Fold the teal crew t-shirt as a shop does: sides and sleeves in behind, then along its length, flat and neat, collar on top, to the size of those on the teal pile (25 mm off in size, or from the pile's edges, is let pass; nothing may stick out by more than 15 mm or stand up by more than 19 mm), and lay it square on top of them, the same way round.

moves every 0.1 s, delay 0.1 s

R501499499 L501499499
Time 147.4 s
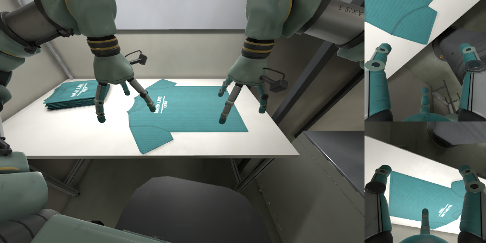C544 R544559329500600500402500519142t500418647i571541647m429541647e603518295 L459558329500600500598500482142t500582647i571459647m429459647e396522310

B503499506
B512497521
B522494540
B530492554
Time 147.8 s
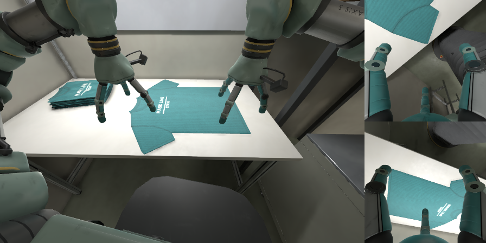C544 R544559330500600500402500519142t500418647i571541647m429541647e603519297 L459558330500600500598500482142t500582647i571459647m429459647e396523312

L501500503 B532492557
B528493550
B519495534
B508498516
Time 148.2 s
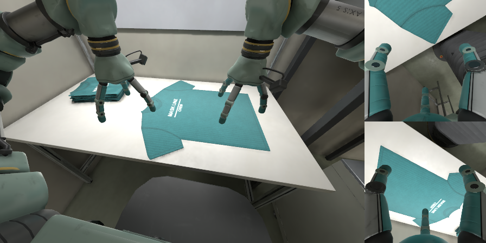C544 R544560328500600499402500519142t500418647i571541647m429541647e603518292 L459558328500600499598500482142t500582647i571459647m429459647e395522308

hold
hold
hold
hold
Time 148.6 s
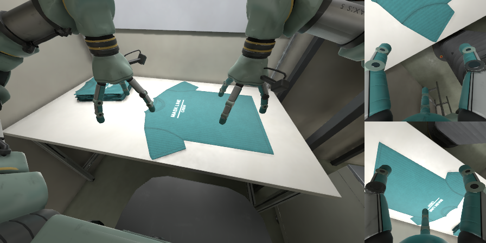C544 R544559329500600500402500519142t500418647i571541647m429541647e603518295 L459558329500600500598500482142t500582647i571459647m429459647e396522311

R501501502
hold
hold
hold
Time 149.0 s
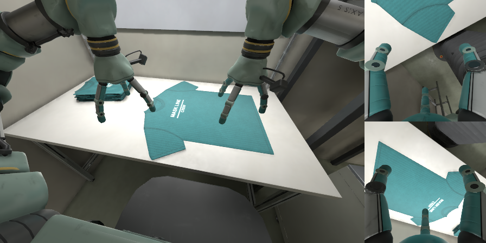C544 R544559329500600500402500519142t500418647i571541647m429541647e603518295 L459558329500600500598500482142t500582647i571459647m429459647e396522310

hold
L501499499
hold
Rt500502500i499499500m501499500 Lt500498500i498501500m502501500
